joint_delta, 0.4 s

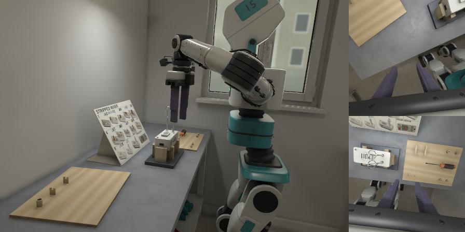R joints 122 54 -95 109 -65 103 60, 391 -243 340, -1 1 -100, -4 -100 -1, 45. L joints 133 74 -106 124 -66 104 33, 324 317 308, 0 -1 -100, -31 -95 1, 55. Torso joints 374. Base. Camera 167 1175 486, 19 -96 -20, -98 -21 6

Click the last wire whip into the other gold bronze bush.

done
